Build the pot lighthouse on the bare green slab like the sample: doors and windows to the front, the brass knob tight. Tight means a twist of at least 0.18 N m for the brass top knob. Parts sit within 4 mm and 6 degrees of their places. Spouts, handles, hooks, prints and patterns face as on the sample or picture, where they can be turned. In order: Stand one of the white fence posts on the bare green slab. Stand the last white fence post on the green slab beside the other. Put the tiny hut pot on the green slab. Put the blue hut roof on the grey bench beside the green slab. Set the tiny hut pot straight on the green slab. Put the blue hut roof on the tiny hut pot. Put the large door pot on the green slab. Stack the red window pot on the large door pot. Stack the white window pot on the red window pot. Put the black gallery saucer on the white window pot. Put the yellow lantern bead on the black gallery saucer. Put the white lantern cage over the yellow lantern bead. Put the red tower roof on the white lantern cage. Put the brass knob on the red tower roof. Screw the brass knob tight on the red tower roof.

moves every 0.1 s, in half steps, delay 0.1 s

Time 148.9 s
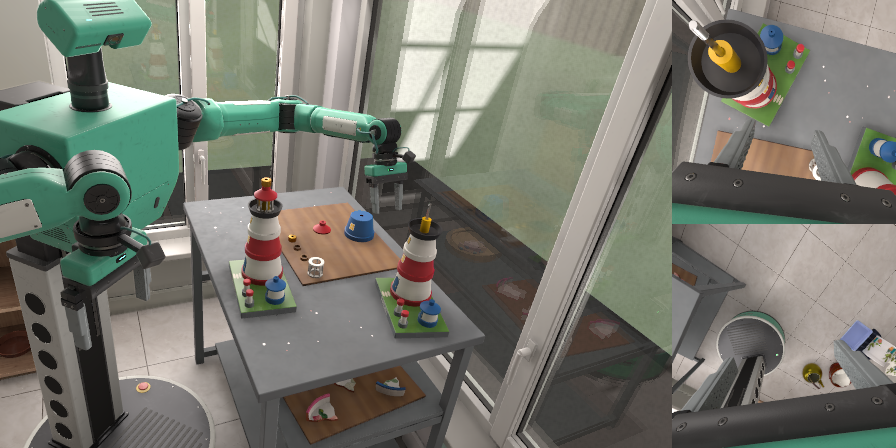C530 R431629394500600500464500407110e348590355 L549668566515594469409501459064e470628644

L423580521498532501500
L424582522500532500500
L424582522500532500500
L424582522501532502500
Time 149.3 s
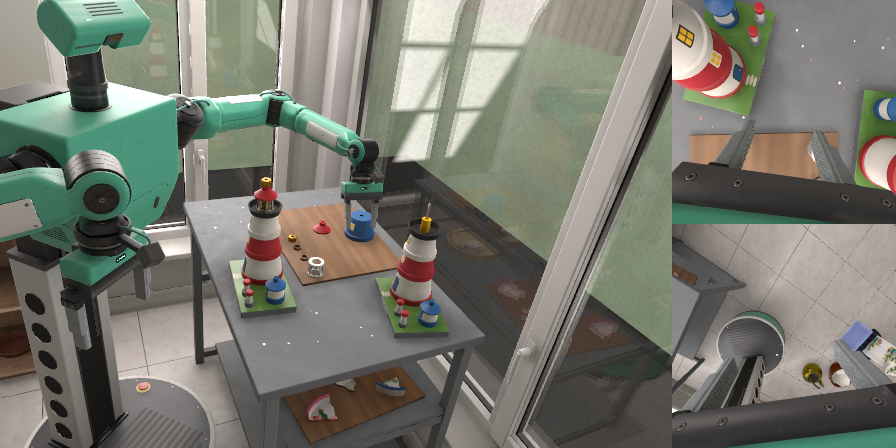C530 R431629394500600500464500407110e348590355 L533686571507594466402501482064e460626652

L424582522501532502500
L424580522500530500500
L426578521498530501500
L430572520500528500500
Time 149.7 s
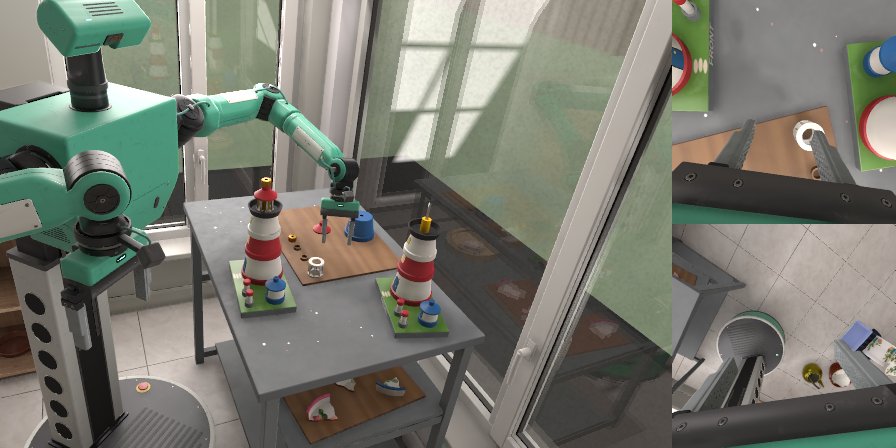C530 R431629394500600500464500407110e348590355 L517704575499594466400501505064e453623655

L444558515500522500500
L461540512500516500500
L478522507
hold
